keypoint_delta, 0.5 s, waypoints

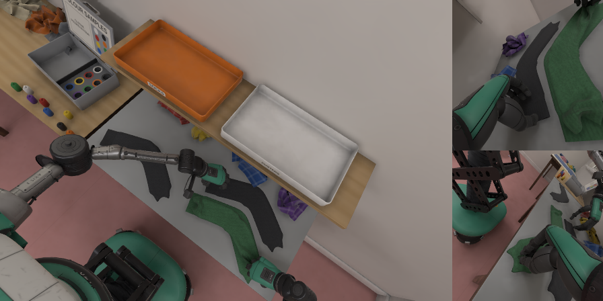R 206 945 -62, 1 100 -1, -86 1 51, 0, tips 16 36 125, 21 50 125, 6 52 127, -13 47 122, -28 49 109. L 58 938 256, 0 100 -1, -100 0 7, 41, tips 15 -19 124, 21 -75 125, 4 -75 125, -12 -75 121, -28 -76 109. Base. Camera 978, 10 91 40, 99 -11 0

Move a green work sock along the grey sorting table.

R500500500555500467444501533t499467499i499540501m498534499r499541500l499541500 Lt500500500i500500500m500499500r500500500l500501500 B500500500
